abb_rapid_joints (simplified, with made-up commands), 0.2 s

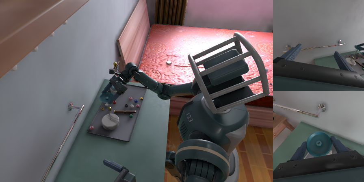R joints 49 15 -21 101 -129 88 -9, 570 -68 1023, 50 59 -64, 76 -65 -1, 81. L joints -1 41 59 142 -105 77 -5, 367 394 1157, 98 -16 -14, -19 -97 -16, 110. Torso joints 353. Base. Camera 151 594 1769, 26 -69 -68, -94 -34 0
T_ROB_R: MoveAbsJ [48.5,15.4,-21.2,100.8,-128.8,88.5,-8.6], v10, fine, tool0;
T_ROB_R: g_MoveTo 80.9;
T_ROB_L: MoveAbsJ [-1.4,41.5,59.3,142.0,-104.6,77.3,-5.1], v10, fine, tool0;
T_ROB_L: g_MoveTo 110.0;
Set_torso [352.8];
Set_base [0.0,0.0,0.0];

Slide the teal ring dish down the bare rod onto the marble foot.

T_ROB_R: MoveAbsJ [46.4,15.9,-21.6,101.0,-129.3,86.7,-9.5], v50, fine, tool0;
T_ROB_R: g_MoveTo 70.9;
T_ROB_L: MoveAbsJ [-1.4,41.5,59.2,142.1,-104.6,77.3,-5.0], v10, fine, tool0;
